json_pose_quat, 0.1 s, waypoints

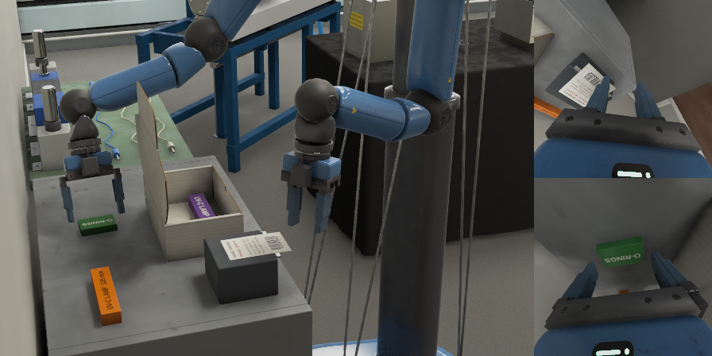R 651 -178 938, 11 39 -91, -96 28 0, 94. L 434 253 1020, 13 5 -99, -36 93 0, 45. Base. Camera 1271 1284 1701, -54 -74 -41, -80 60 -2
{"right": {"position": [0.651, -0.178, 0.938], "rotation": [0.165, -0.587, 0.783, 0.126], "gripper": 0.094}, "left": {"position": [0.434, 0.253, 1.020], "rotation": [0.070, -0.182, 0.981, 0.012], "gripper": 0.045}, "base": [0.000, 0.000, 0.000]}

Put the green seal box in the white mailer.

{"right": {"position": [0.652, -0.177, 0.922], "rotation": [0.165, -0.587, 0.783, 0.124]}, "left": {"position": [0.433, 0.253, 1.020], "rotation": [0.068, -0.180, 0.981, 0.013]}}
